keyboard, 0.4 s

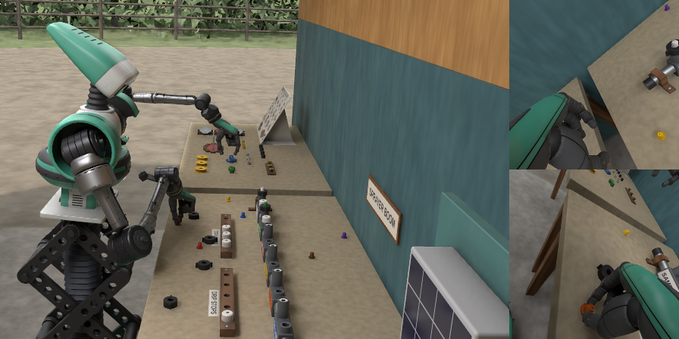R -231 764 1956, 0 100 1, 39 -1 92, 1, tips 15 34 125, 16 57 126, 6 43 72, -10 40 63, -21 39 57. L -76 603 2300, 1 100 0, -100 1 -5, 23, tips 15 -20 124, 15 -73 125, 7 -43 74, -10 -40 66, -21 -39 60. Base. Camera 1632, 1 28 96, 100 -4 0

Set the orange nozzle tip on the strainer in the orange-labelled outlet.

R> d1 r10 s2 e1 x1 thumb 0 1 0 index 0 -1 0 middle 0 0 -4 ring 0 0 -4 little 0 0 -3
